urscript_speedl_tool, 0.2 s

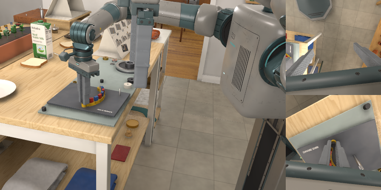R -187 517 945, 0 100 0, -71 0 71, 14. L 4 213 544, 0 100 0, 9 0 -100, 128. Base. Camera 565, 3 45 89, 100 -7 0

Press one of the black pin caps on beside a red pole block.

speedl(in_tool([-0.002, -0.002, -0.001, 0.00, 0.00, 0.00]), a=5) # right
rq_move(255) # right
speedl(in_tool([0.002, 0.000, -0.001, 0.00, 0.00, 0.00]), a=5) # left
rq_move(0) # left
set_base([0.000, 0.000, 0.00])
